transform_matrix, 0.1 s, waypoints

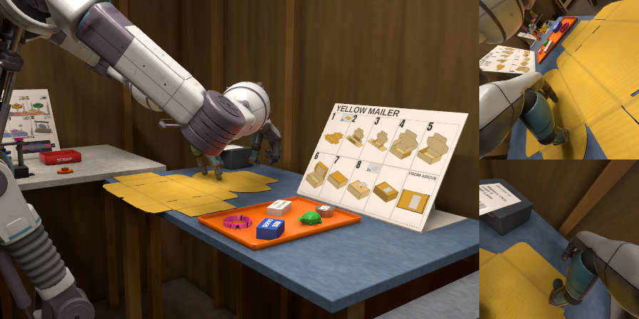R 716 -112 46, -13 -3 -99, 97 21 -13, 29, tips 24 24 133, 24 93 135, 8 54 93. L 562 -17 22, 25 0 -97, -1 100 0, 46, tips 20 -12 152, 21 -103 153, 9 -54 93. Base. Camera -243 -1340 362, 56 81 -19, 82 -57 0
right matrix: -0.214 0.969 -0.127 0.716 0.977 0.211 -0.032 -0.112 -0.004 -0.131 -0.991 0.046; gripper: 0.029; thumb: 0.024 0.024 0.133; index: 0.024 0.093 0.135; middle: 0.008 0.054 0.093
left matrix: -0.969 -0.014 0.247 0.562 -0.014 1.000 0.001 -0.017 -0.247 -0.003 -0.969 0.022; gripper: 0.046; thumb: 0.020 -0.012 0.152; index: 0.021 -0.103 0.153; middle: 0.009 -0.054 0.093
base: 0.000 0.000 0.000

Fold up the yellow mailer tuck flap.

right matrix: -0.214 0.968 -0.128 0.714 0.977 0.211 -0.032 -0.112 -0.004 -0.132 -0.991 0.012; gripper: 0.030; middle: 0.008 0.055 0.093
left matrix: -0.970 -0.024 0.243 0.564 -0.023 1.000 0.007 -0.015 -0.243 0.002 -0.970 0.012; gripper: 0.045; thumb: 0.018 -0.015 0.152; index: 0.021 -0.104 0.153
